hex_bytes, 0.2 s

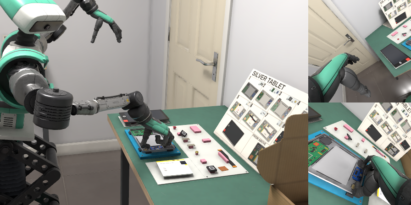R 30 627 1283, -3 100 2, 96 2 28, 30, tips 16 16 107, 16 78 108, 6 44 67, -10 41 60, -22 40 53. L -200 327 1737, 0 100 0, -96 0 -29, 96, tips 15 12 123, 21 -106 124, 4 -106 125, -13 -107 122, -28 -104 102. Base. Camera 1494, 1 33 94, 100 -3 0

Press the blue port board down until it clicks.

7E57167F28EA7B07EDB438008008008008008008007F383F8027F18318097E6827800800800800800800000800800800800800800800800800800800800800800800800800800
